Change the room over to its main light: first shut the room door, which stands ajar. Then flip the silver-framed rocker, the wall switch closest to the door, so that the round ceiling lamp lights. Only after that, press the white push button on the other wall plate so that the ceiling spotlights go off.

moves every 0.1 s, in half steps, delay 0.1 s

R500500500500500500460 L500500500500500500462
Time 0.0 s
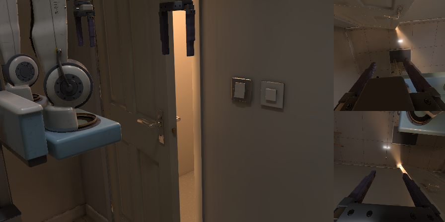C515 R510516462500600500433500574080e440445440 L426515566500600500567500426080e381445509

R507508514506510506460 L507514504495496492500
R518522538513524513460 L520534510491488480500
R532540564524540522460 L535562520483478467500
R546554587531554530500 L546582528479470455500
R552560600537564536500 L551594531475464450500
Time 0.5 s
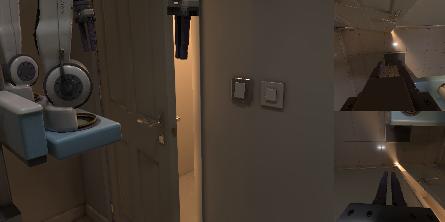C515 R513520469492599509445488583000e446445442 L430522568512599494571487431042e383445510

R557562606538568537500 L554598535474462448500
R557560606539570539500 L554598538476460449500
R559558605537570538500 L553598539478460450500
R560556603537572538500 L552598541480460454500
R562554600535572537500 L550598540479460458500
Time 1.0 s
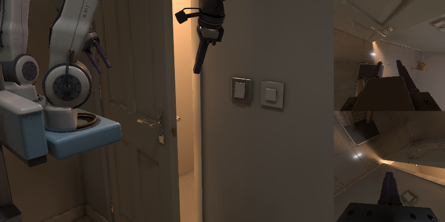C515 R525533491478588542497457590000e470450447 L442542575550586485575449458042e388447525

R561552597534574536500 L549600542481458464500
R559550593532574535500 L548600540481458466500
R558548587529574536500 L547602542484458470500
R555546584527574536500 L545602541485458476500
R556544579524574537500 L547604542487456480500
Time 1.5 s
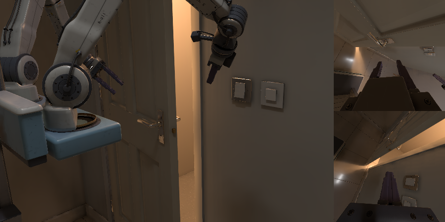C515 R537544510487570570553445565000e485457451 L452563584573568493567427488042e394456549

R556544575524574537500 L545604541488456482500
R554542571521574537500 L545604541486456484500
R552542567518574538500 L545606541487456487500
R550542563517574540500 L542600539488458490500
R549542560515574539500 L538592534491462492500
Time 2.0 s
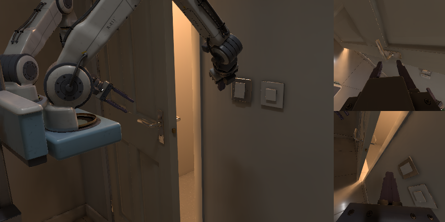C515 R548553526510558581589459519000e493463457 L461585593580560510558420516042e403474569

R548542558515574539500 L532576528493468493500
R545540555515574539500 L523556520495476497500
R540538552514570538500 L513536513497484498500
R536534544513564535500 L507516507
R528528537510554528500 L503506502
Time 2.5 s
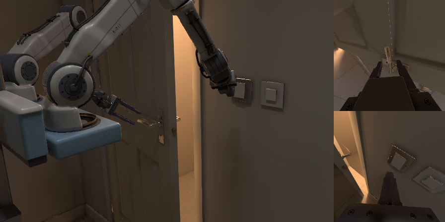C515 R558561538535556575593487467000e495468467 L466599598578558523550419531042e412488576

R521522526507540522500
R514512516506526513500
hold
hold
hold
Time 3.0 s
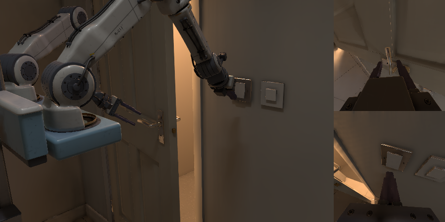C515 R562565542545557569584500445000e495471473 L466599598578558523550419531042e413489576

R499500502
hold
L503502502
L516510505
L530522510
L539530513
L539530513
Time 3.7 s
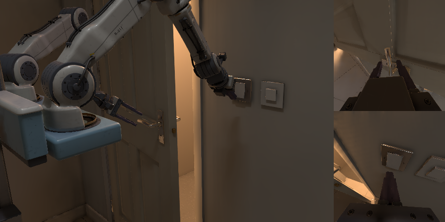C515 R562565542545557569584500445000e495471474 L467600598578557523550419531042e415491576

L533524512
L523518508
L514510504
hold
hold
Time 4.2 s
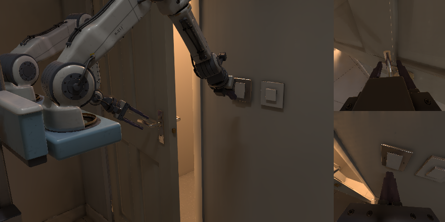C515 R562565542545557569584500445000e495471474 L475605601578558523550419531042e419496576

L500500500500500500460
L500500500500500500460
L500500500500500500470
hold
L502500501
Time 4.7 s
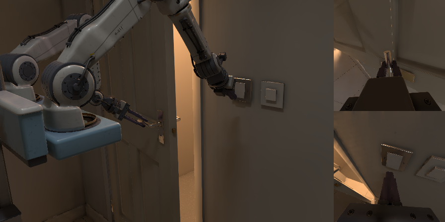C515 R562565542545557569584500445000e495471474 L475605601578558523550419532016e420496576

L510500507502500501500
L520500510501498498500
L534506517494494494500
L544512521486492489500
L551520524476492482500
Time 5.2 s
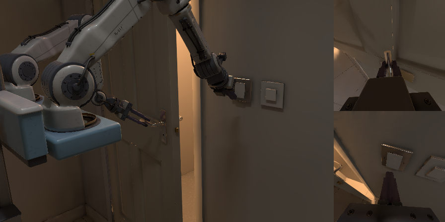C515 R562565542545557569584500445000e495471474 L478606603579557525547419535016e421497576

L555528526469492478500
L557530525464492474500
L560530525465492473500
L561530523465492473500
L561528520466492471500
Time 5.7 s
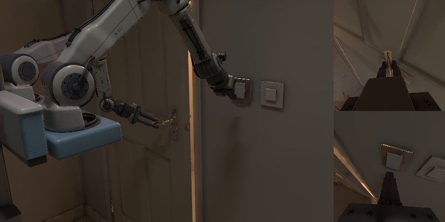C515 R562565542545557569584500445000e495471474 L489610608585549519532423555016e424508578

L557526518468494472500
L551524514471494474500
L541518510479496481500
L531512508487498487500
L523508505494498494500
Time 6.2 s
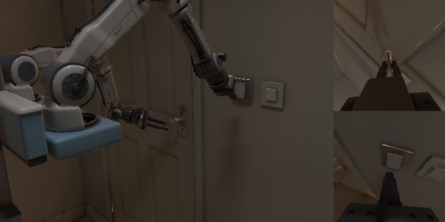C515 R562565542545557569584500445000e495471474 L501614613592535516513434574016e427523579

L516504505500500500500
L512496510512500510500
L506488516525500521500
L504482519535500530500
L504478519539500532500
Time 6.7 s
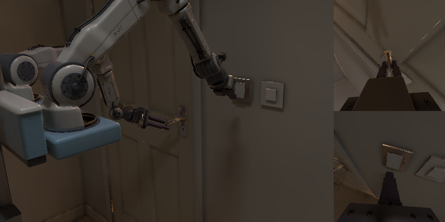C515 R562565542545557569584500445000e495471474 L501613614590539518516431571016e427523579

L502478518539500532500
L504476517539500532500
L503476514539502532500
L502476511535502530500
L502480508530502527500
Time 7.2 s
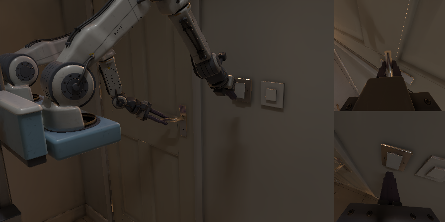C515 R562565542545557569584500445000e495471474 L499608616579553530533421551016e430509574

L501486506525504521500
L502492504
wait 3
L500500500500500500500
hold
hold
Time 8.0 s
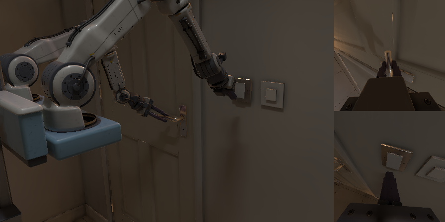C515 R562565542545557569584500445000e495471474 L499606617574557536542419542016e432502570

hold
R506500509 L500500500500500500526
R514502519
R519502522
R520502520
R518500516
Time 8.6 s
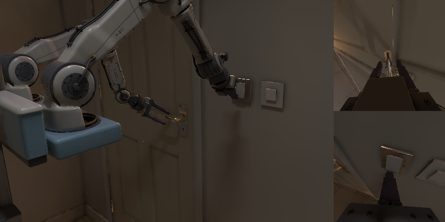C515 R563565545545557569584500446000e496473475 L499605617574557536541419542042e432502570

R515500514
R511500509
hold
hold
R502500501
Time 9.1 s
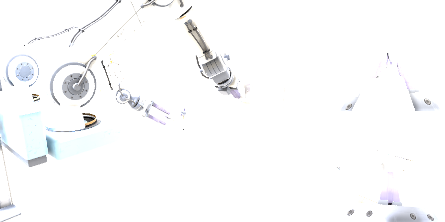C515 R566565547545557569584500446000e497475476 L499606617574557536541419542042e432502570

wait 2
R497500491 L491492496503502502500
R493498478500502500500 L481484492505502503500
R502494446500506500500 L467472485
R521488420500510500500 L456464479
R548484405500512500500 L450460475
R569482401500514500500 L446456472
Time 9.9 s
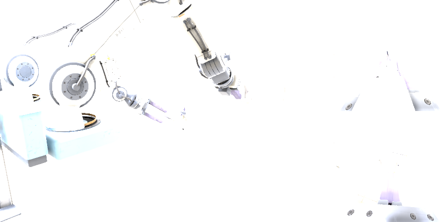C515 R566565542546557568583500444000e496472473 L495603615573557537543419540042e430497570

R582482410500516500500 L446458472
R583484427500514500500 L449460476500502500538
R568490454500510500500 L455466478
R550492482500506500500 L463470481
R534496503 L469476485
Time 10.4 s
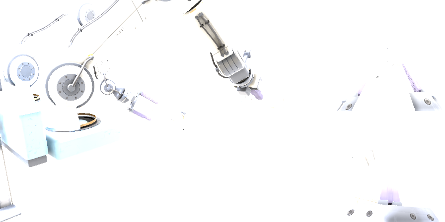C515 R581561524552557563577500436000e501472464 L484594610573557537543419540072e424487568

R524498511 L479482489
R518500512
R512498510
R507498507
R504500505
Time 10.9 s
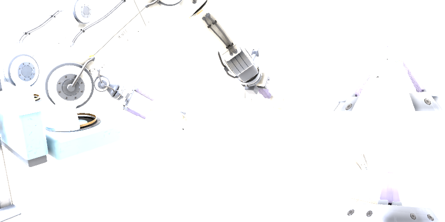C515 R588561524553557562576500435000e503475465 L479590607573557536543419540080e421483567

hold
hold
hold
R488500492
R475496479
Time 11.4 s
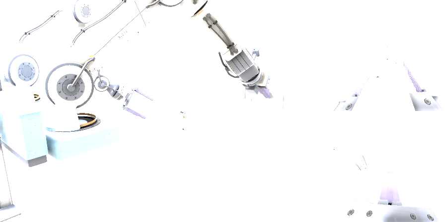C515 R588561525554557562576500435000e503475465 L479590607573557536543419540080e421483567

R457482463
R444464450500500500540
R435452439500500500540
R430446438500500500540
R439454446499500502540
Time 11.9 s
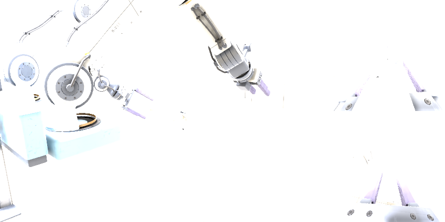C515 R578555516554557562576500435049e497467460 L479590607573557536543419540080e421483567

R453464458499500502530
R470480476
hold
hold
hold
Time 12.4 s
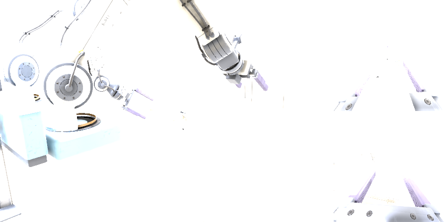C515 R570549509554557562576500434080e488459455 L479590607573557536543419540080e421483567

hold
hold
hold
hold
hold
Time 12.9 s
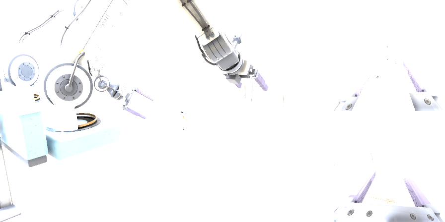C515 R570549509553557562576500435080e488459455 L479590607573557536543419540080e421483567

hold
hold
hold
hold
hold
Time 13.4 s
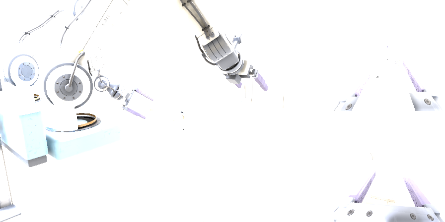C515 R570549509553557562576500435080e488459455 L479590607573557536543419540080e421483567

done
